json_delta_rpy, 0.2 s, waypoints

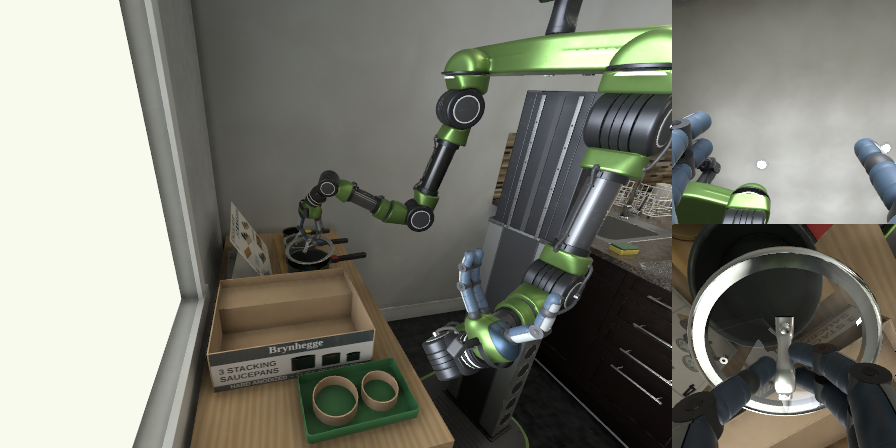R 497 -458 242, 0 0 -100, -69 72 1, 10, tips 0 -14 147, 12 12 147, -12 13 148. L 504 297 516, 0 0 100, 0 100 0, 112, tips 0 65 145, 12 -64 146, -12 -64 146. Base. Camera 923 515 768, -44 -80 -40, -88 47 3

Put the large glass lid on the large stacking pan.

{"right": {"position": {"x": -14.7, "y": -48.8, "z": -20.0}, "rotation": {"roll": -0.4, "pitch": -0.1, "yaw": -4.5}, "grip": 0.00, "thumb": {"thumb_x": 0.0, "thumb_y": 3.9, "thumb_z": -1.3}, "index": {"index_x": 0.0, "index_y": -1.5, "index_z": -0.2}, "middle": {"middle_x": 0.0, "middle_y": -4.4, "middle_z": -1.3}}, "left": {"position": {"x": -0.2, "y": 0.6, "z": -0.1}, "rotation": {"roll": 0.2, "pitch": -0.4, "yaw": 0.7}, "thumb": {"thumb_x": 0.0, "thumb_y": 0.1, "thumb_z": -0.6}, "index": {"index_x": 0.0, "index_y": -0.1, "index_z": -0.1}, "middle": {"middle_x": 0.0, "middle_y": -0.4, "middle_z": -0.1}}, "base": {"forward": -0.1, "left": 0.0, "turn_left": 0.0}}
